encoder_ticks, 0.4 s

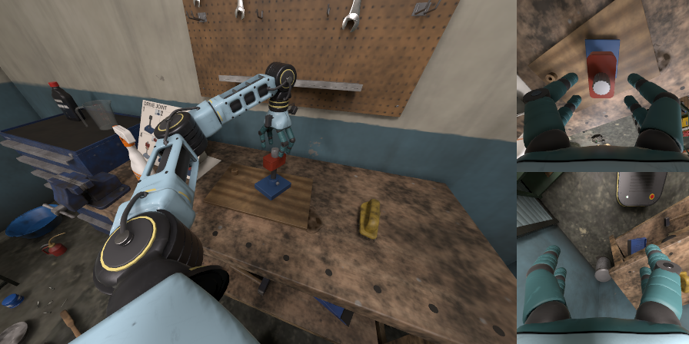R joints 28 135 -3 115 -41 98 105, 298 -368 316, 0 0 -100, 0 100 0, 112, tips 19 -66 131, 19 66 131, -19 66 131, -19 -66 131. L joints 104 67 -83 78 -89 109 -75, 489 443 209, 1 0 -100, 5 -100 0, 66, tips 18 41 131, 19 -41 131, -19 -41 131, -19 41 131. Torso joints 683. Base. Head 51 38. Camera 107 68 516, 49 61 -62, 78 -63 0
2370,3585,2013,3356,1586,3161,3247,112,19,-66,131,19,66,131,-19,66,131,-19,-66,131,3229,2805,1098,2939,1040,3293,1194,66,18,41,131,19,-41,131,-19,-41,131,-19,41,131,683,0,0,2048,2629,2481

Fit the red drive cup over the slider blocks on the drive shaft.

2370,3586,2014,3354,1587,3163,3247,112,19,-66,131,19,66,131,-19,66,131,-19,-66,131,3335,2821,1071,3032,1107,3368,1280,66,19,42,131,19,-41,131,-19,-41,131,-19,42,131,682,0,0,2048,2629,2481
